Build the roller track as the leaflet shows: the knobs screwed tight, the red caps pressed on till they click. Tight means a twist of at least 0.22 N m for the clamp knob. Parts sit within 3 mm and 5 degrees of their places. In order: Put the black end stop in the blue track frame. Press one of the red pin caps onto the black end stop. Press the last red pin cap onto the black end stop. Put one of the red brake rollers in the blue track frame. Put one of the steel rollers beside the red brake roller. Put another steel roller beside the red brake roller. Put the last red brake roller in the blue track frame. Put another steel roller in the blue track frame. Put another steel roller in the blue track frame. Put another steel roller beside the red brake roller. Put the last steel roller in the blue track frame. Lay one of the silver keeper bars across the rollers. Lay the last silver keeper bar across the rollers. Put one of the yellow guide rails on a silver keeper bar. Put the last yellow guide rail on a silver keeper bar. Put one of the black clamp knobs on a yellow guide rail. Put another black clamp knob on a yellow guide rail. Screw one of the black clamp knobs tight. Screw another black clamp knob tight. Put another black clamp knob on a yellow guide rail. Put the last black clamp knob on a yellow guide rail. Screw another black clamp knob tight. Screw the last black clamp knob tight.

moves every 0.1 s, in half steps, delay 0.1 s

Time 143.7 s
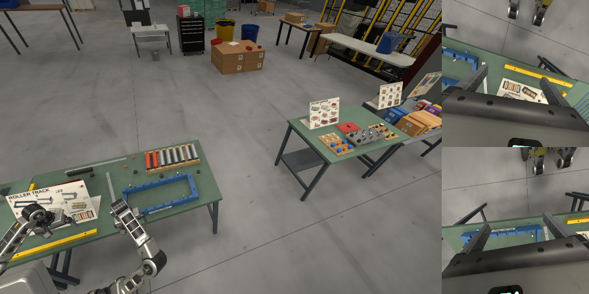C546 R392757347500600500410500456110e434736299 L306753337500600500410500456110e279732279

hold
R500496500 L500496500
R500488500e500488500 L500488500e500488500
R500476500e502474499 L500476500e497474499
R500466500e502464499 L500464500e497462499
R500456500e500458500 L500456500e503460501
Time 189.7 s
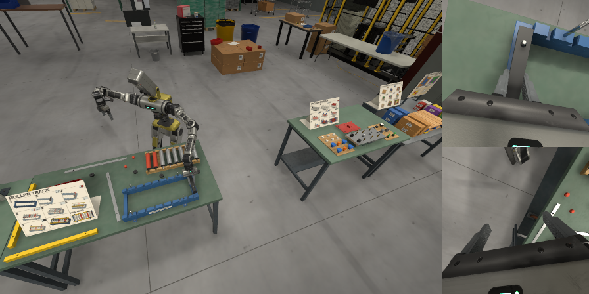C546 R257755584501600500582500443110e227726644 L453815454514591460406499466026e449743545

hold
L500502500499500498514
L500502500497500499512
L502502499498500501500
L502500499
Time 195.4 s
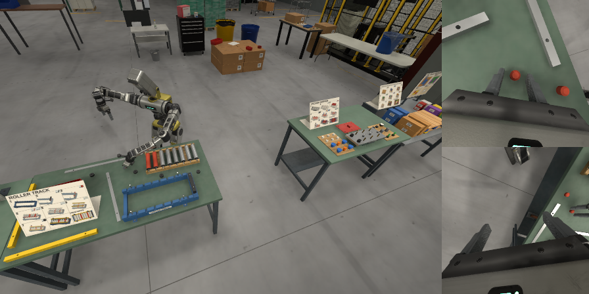C546 R257755584501600500582500443110e227726644 L299828504444582510517500599046e390762533

hold
hold
L501500502500500500460
L500500500500500500460
L500500500500500500472
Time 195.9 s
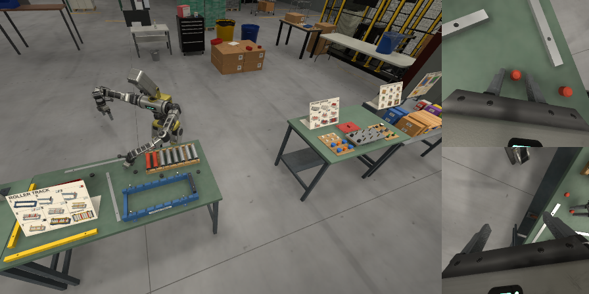C546 R257755584501600500582500443110e227726644 L299829504443582510517500599028e390762533

L500500500
hold
hold
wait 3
L500480500e505480496
L504460498500498500500
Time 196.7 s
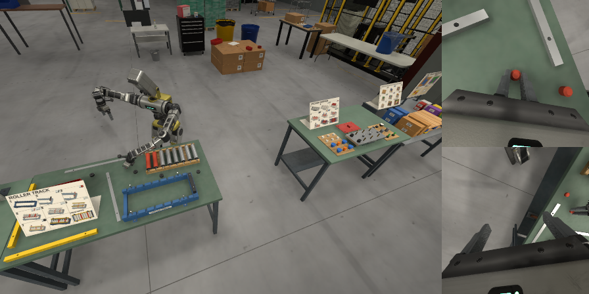C546 R257755584501600500582500443110e227726644 L299829504443582510517500599021e390762533

L518452492500492500500
L537454484500486500500
L559460474500478500500
L577472466500470500500
L590480461501466502500
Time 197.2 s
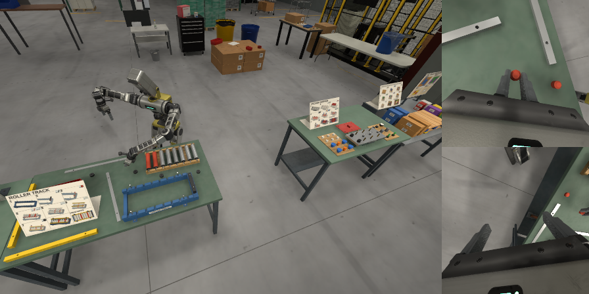C546 R257755584501600500582500443110e227726644 L309817499443582501502500600021e405750530

L595484458500464500500
L599486457502462499500
L599488457502462499500
L599488457500462500500e565468519
L600486458500462500500
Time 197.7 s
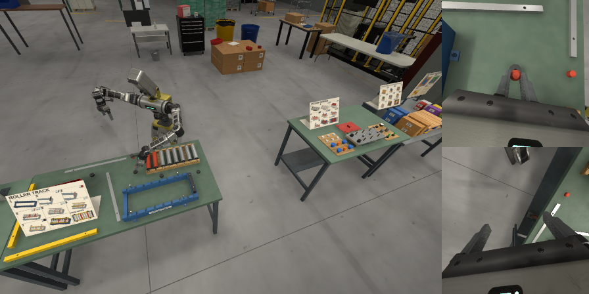C546 R257755584501600500582500443110e227726644 L337813487446582481467500594021e427742533

L600486458500462500500
L600486458500462500500
L600486458500462500500
L602488458501460497500
L602488458501460497500e539488524
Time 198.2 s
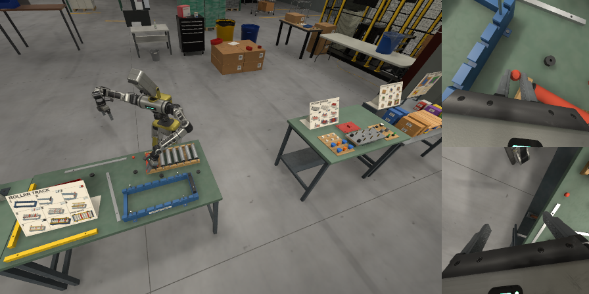C546 R257755584501600500582500443110e227726644 L365809476456582463435500576021e442738540

L602486458500462500500e534488522
L602486458500462500500
L602488459500462500500
L602486459500462500500
L602486459499462498500
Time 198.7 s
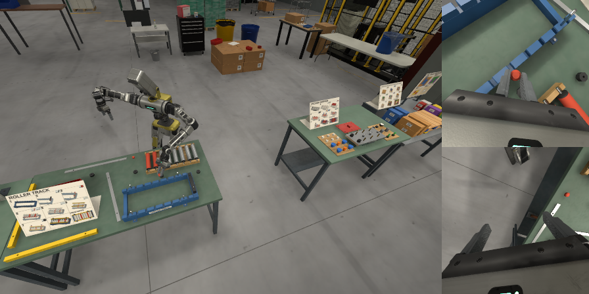C546 R257755584501600500582500443110e227726644 L393805464473582449412499547021e451737546

L603486461499460498500
L603486461500460500500e508492508
L603486461500462500500e504494505
L601486462500462500500
L604488463499462498500
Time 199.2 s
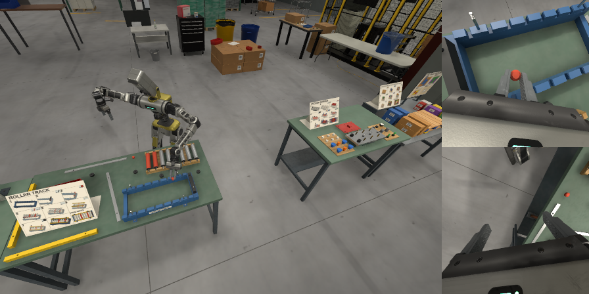C546 R257755584501600500582500443110e227726644 L419801454491582443401499515021e453737548

L601486462499462498500
L599486463500462500500
L598488466500462500500
L586500471501468497500
L564508476499476498500
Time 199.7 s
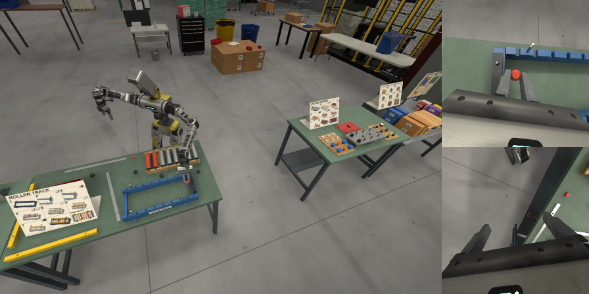C546 R257755584500600500582500443110e227726644 L447798444512582444402499478021e450738545

L539516485499484498500
L521518493500492500500
L507512497
L502508499
hold
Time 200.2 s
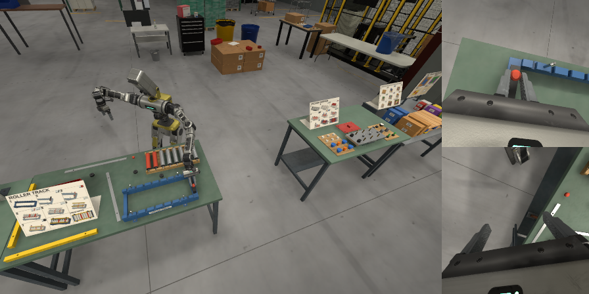C546 R257755584501600500582500443110e227726644 L458802441519582446406500465021e444742541

hold
hold
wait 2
L500504500
L500508500
L500512500499500498500
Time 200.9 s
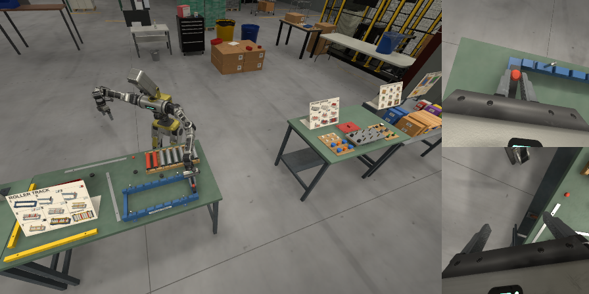C546 R257755584501600500582500443110e227726644 L458802441519582446406500465021e444742541

L500514500
L500514500
L500512500
L500512500
L500512500
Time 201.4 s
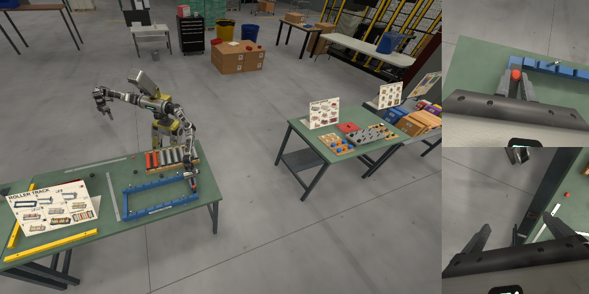C546 R257755584501600500582500443110e227726644 L458806441520582446406500465021e443744541

L500512500
L500512500
L500516500
L500518500
L500518500
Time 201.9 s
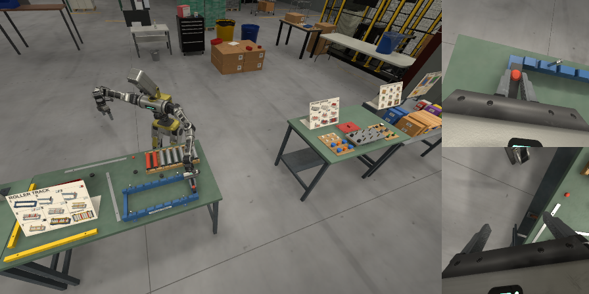C546 R257755584501600500582500443110e227726644 L458807441520581445406500465021e443745540

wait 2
L500512500
L500508500
L500504500
L500500500
L500498500
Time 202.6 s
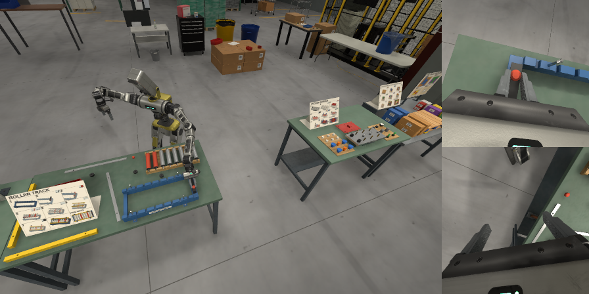C546 R257755584501600500582500443110e227726644 L458807441520581446406500465021e443745540

hold
hold
hold
L500498500500500500514
L500498500500500500513
hold
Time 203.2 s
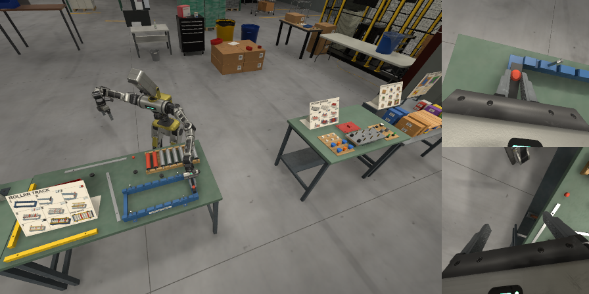C546 R257755584501600500582500443110e227726644 L458807441520582446406500465034e443745540

hold
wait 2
L500480500
L498460501
L488450507501504502500e515466509
L474450516503508501512
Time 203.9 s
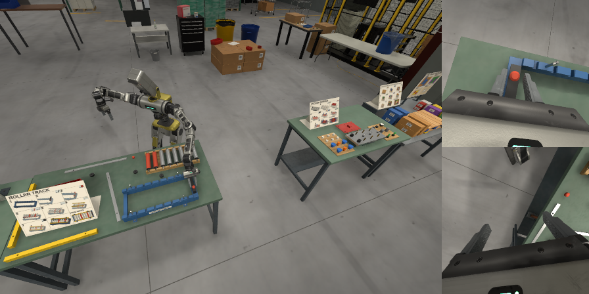C546 R257755584501600500582500443110e227726644 L457801441520582446406500466034e445740542

L453464527505514502500
L430484539508520503500
L414498549510524502500
L406506554512526501500
L404510555512528501500
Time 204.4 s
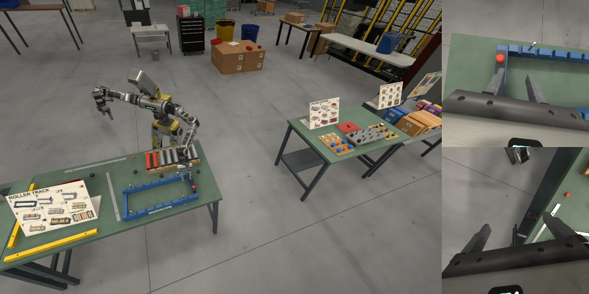C546 R258755584501600500582500443110e227726644 L440795451509585449402500483046e453735548

L402510556512528501500
L402510556512528501500e502490504
L402510556512528501500
L403510558513530499500
L403510558513530499500
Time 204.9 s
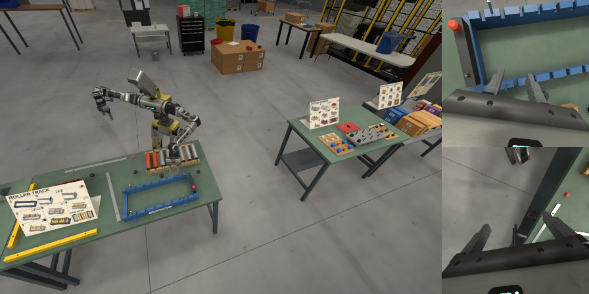C546 R257755584501600500582500443110e227726644 L413797467496590457400500509046e453733549

L405510557513528499500
L405510557513528499500e471484480
L405510557512528497500
L405508557510528498500
L406510559509528496500
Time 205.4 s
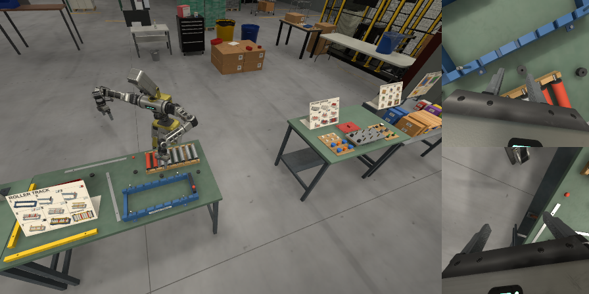C546 R257755584500600500582500443110e227726644 L389800481489594469406500534046e447730545

L407510556511528495500
L407508556511528495500
L408508558511528495500e435488472
L408508558508528494500
L407508556508528494500
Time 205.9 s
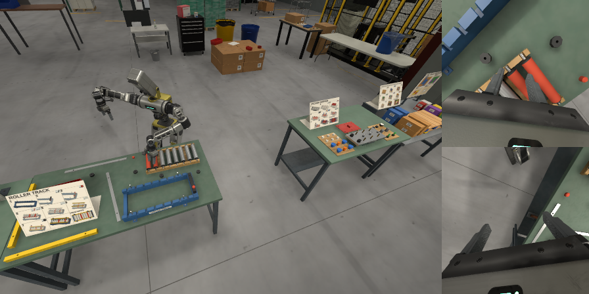C546 R258755584500600500582500443110e227726644 L360802499487598483420500560046e429727535

L408508558508528494500
L409508557508528492500
L409508555508528492500
L409508555508528492500e405500493
L409510557507528490500
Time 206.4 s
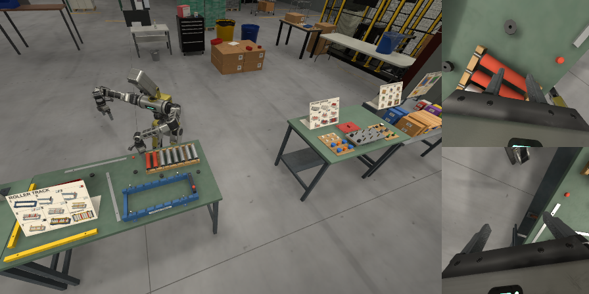C546 R257755584500600500582500443110e227726644 L334805515491599493439500579046e404728531

L410508555505528491500
L414510553506526493500
L422512547505524491500
L440514537502520495500
L460518524501512497500
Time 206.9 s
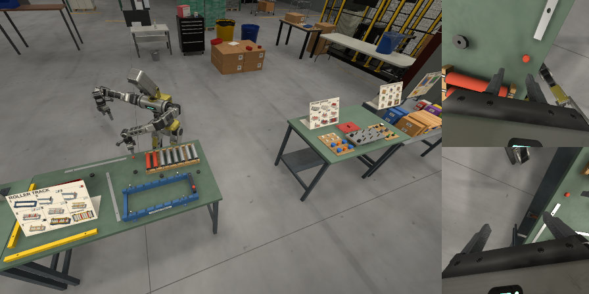C546 R257755584500600500582500443110e227726644 L311808529499600500461500592046e379733534

L481514511501506497500
L493510505
L498506501
hold
hold
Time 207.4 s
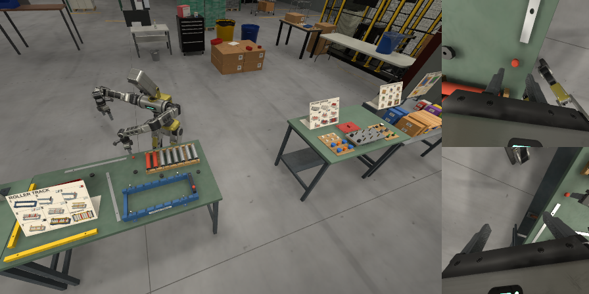C546 R258755584500600500582500443110e227726644 L307811532501600500465500594046e376735535

hold
L500520500
L500542500
L500558500501500502500
L499562498
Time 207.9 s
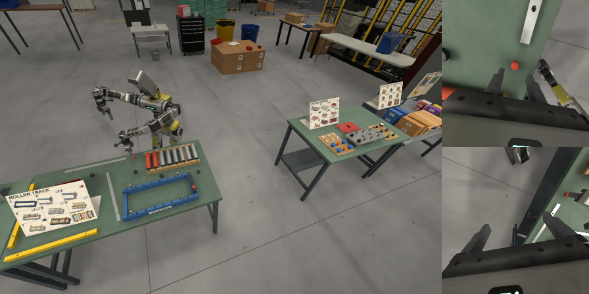C546 R257755584501600500582500443110e227726644 L307817532500600500465500594046e375737535

L500558500
L500548500
L500534500
L500522500
L500510500
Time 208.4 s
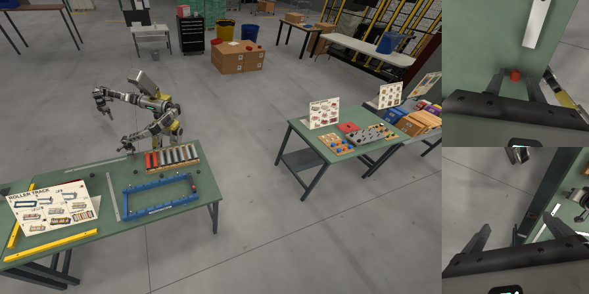C546 R257755584501600500582500443110e227726644 L307830532500600500465499594046e373746536

hold
hold
L502500499500500500460
L500500500500500500460
L500500500500500500460
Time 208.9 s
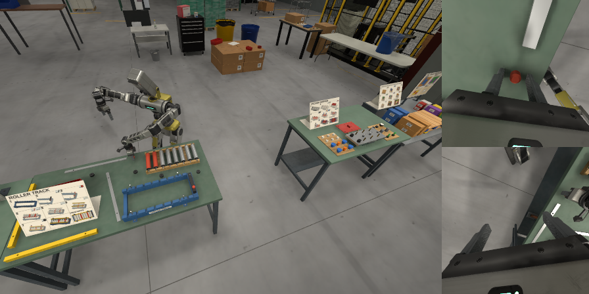C546 R257755584501600500582500443110e227726644 L307831532500600500465500594021e373747536

L500500500500500500479
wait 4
L500480500
L504460498500498500500
L518450492500490500500
L537452484500482500500
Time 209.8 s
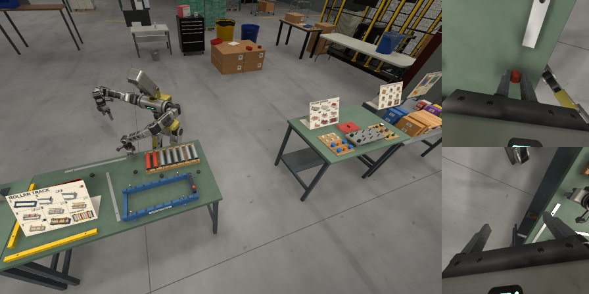C546 R257755584501600500582500443110e227726644 L308825531499600500464500593021e376742535

L559462474500472500500
L577472466500464500500e569462483
L587480460502458499500e579470485
L593484459502454499500e585478489
L597486457501454497500
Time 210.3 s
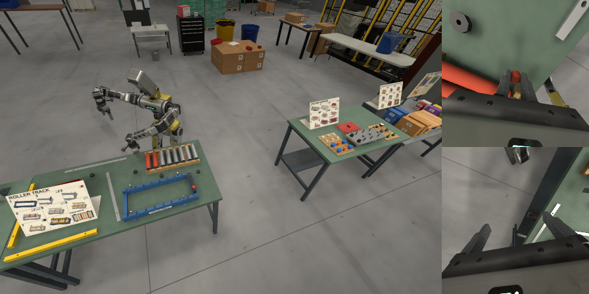C546 R257755584501600500582500443110e227726644 L327816522499600500436499576021e397733530

L597486457499454498500
L595486458500454500500
L596486456500454500500
L596486456502454499500
L597486457502454499500
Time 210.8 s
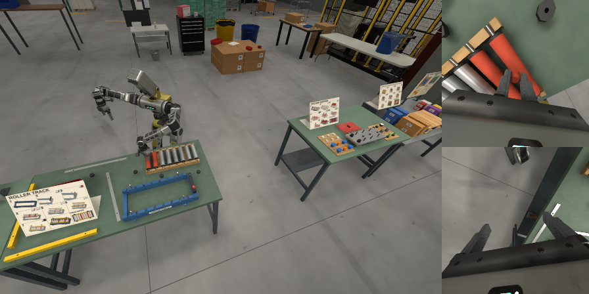C546 R257755584501600500582500443110e227726644 L354812510499600500409499541021e421730532

L597484457499454498500e566492521
L595486458499454498500e561490524
L594486456500454500500
L594484456500454500500
L597486457499454498500e552516525
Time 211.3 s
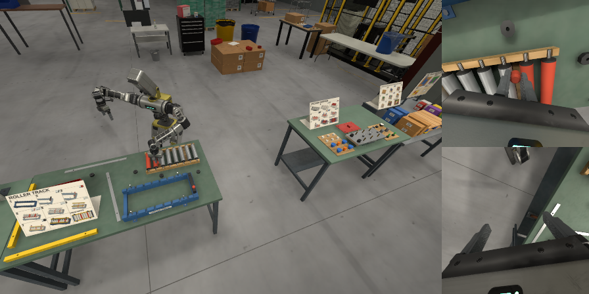C546 R257755584501600500582500443110e227726644 L381808499499600500400499497021e438729539

L597486457499454498500e548518525
L597486457500454500500
L594484456500454500500
L594486456502454499500
L594486456500454500500
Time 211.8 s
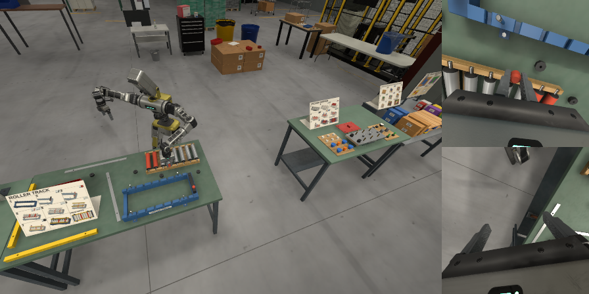C546 R258755584501600500582500443110e227726644 L408804487499600500411499454021e448733545

L595486458499454498500
L597484457499454498500
L594486456500454500500
L591488458500456500500
L579498465499462498500
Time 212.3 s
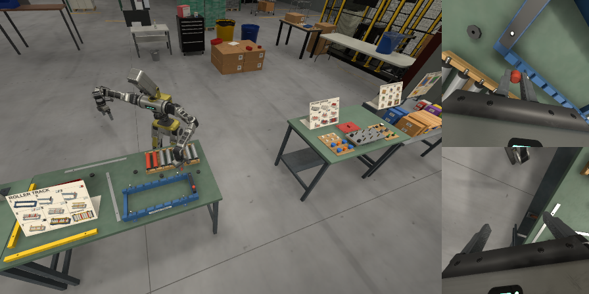C546 R258755584501600500582500443110e227726644 L435800475499600500441499420021e448735544

L562506473499470498500
L539514480499482498500
L519518489499490498500
L507516497
L502508499
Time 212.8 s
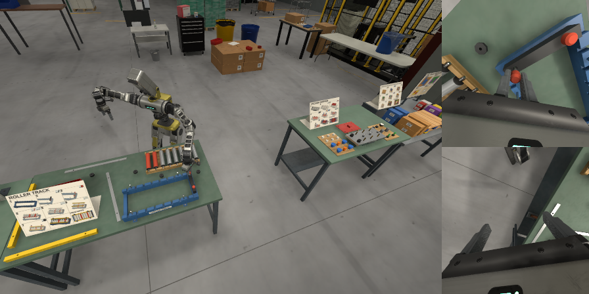C546 R257755584501600500582500443110e227726644 L447803469500600500458500409021e443738541

hold
hold
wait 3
L500504500
L500510500
L499514498
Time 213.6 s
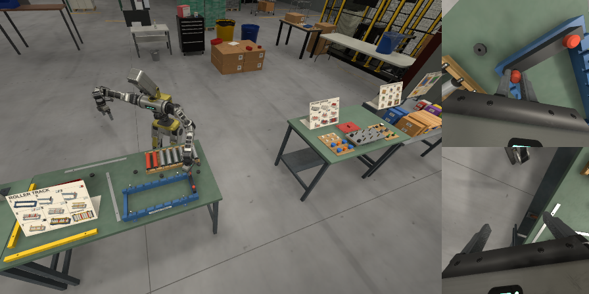C546 R257755584501600500582500443110e227726644 L447804469500600500458500409021e443739541

L499514498498500501500
L500514500
L501514502
L500512500
L500512500
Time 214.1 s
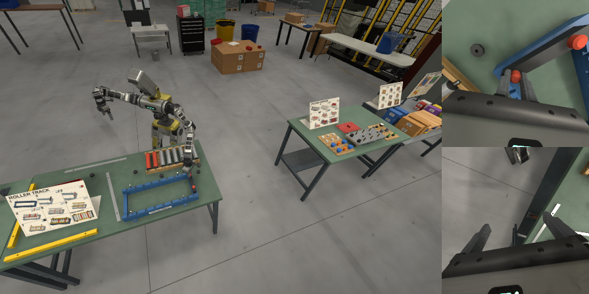C546 R258755584501600500582500443110e227726644 L447808469500600499458499409021e443741541

L500512500
L500514500
L500516500
L500518500
hold
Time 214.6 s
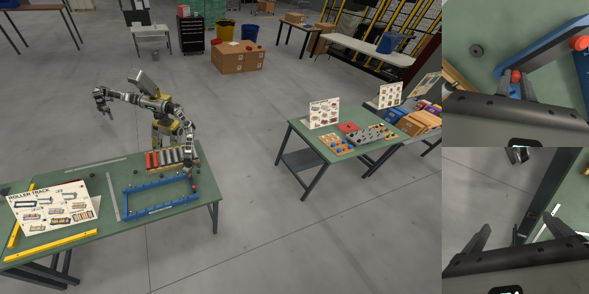C546 R257755584501600500582500443110e227726644 L447809469500600499459499409021e443741540

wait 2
L500514500
L500508500
L500504500
L499500498
hold
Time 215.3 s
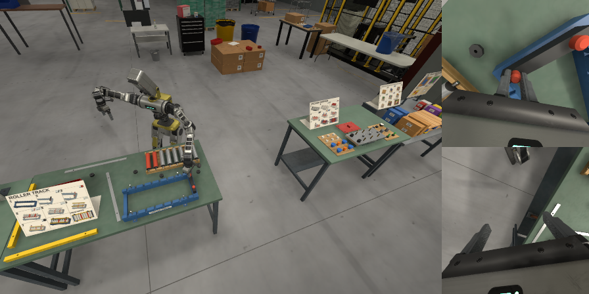C546 R257755584501600500582500443110e227726644 L447809469500600499458499409021e443741540

L499498498
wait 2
L500498500500500500515
L500498500500500500513
hold
L500500500
hold
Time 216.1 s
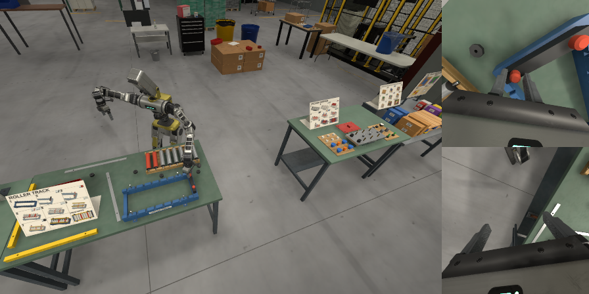C546 R257755584500600500582500443110e227726644 L447809469500600499458499409034e443741540

hold
R517510488502512499460 L500486500
R537520475503526497460 L500470500
R555528461505538496460 L500458500e501472502
R566536451507546495480 L500452500e501472506
R574540446506550493500 L499454498
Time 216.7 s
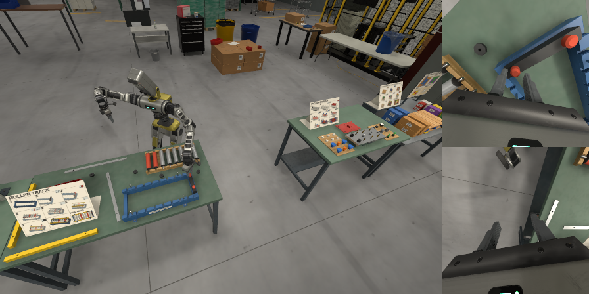C546 R267760577503600503567500426051e228723637 L447801469500600499458499409034e444738541

R578540444503554492500 L500464500
R578540444502554490500e523482433 L500480500
R578540444502554490500
R577540442500554491500
R577540442500554489500 L500502500
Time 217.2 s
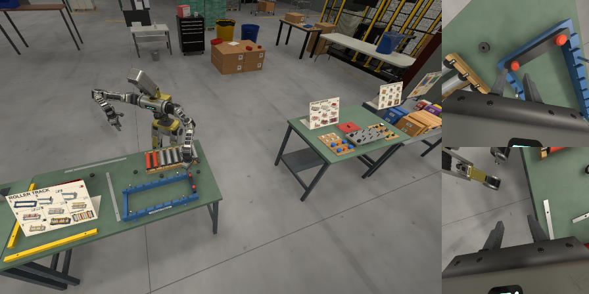C546 R290772560513599503517500401050e236718613 L447795469500600499458499409034e444734541

R579540441500554489500
R578540439498554490500e541496438
R576538438496554491500e544494441
R576538438496556491500e547498442
R576540438494556492500
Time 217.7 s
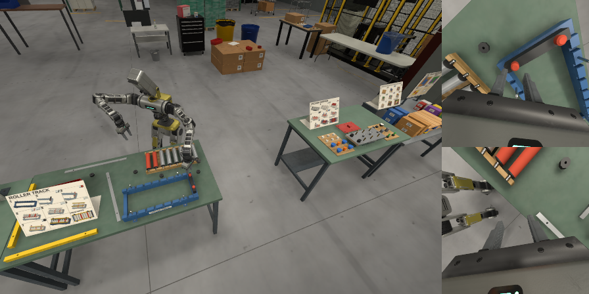C546 R312783544521598493466500406050e248718595 L447795469500600499458499409034e444734541

R576540438494554492500
R576538438493554490500
R576538438492554491500
R573540437490554493500
R571538438491554495500
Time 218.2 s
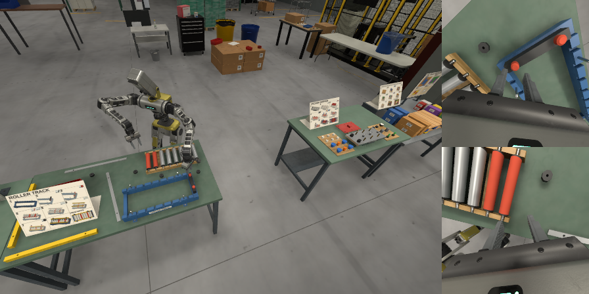C546 R331793529521595479427501432050e262719583 L447795469500600499458499409034e444734541

R566538442491550495500e592504460
R558538448489544496500
R543532459492534497500
R527528473495522498500
R511518486496510500500
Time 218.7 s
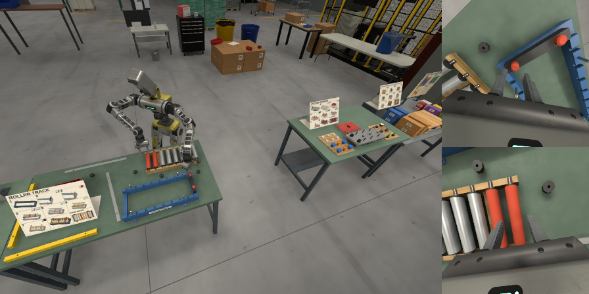C546 R347804515512593465406500467050e286723572 L447795469500600499458499409034e444734541

R503510497
R499504498
R500502500500500500500
hold
hold
R500520500
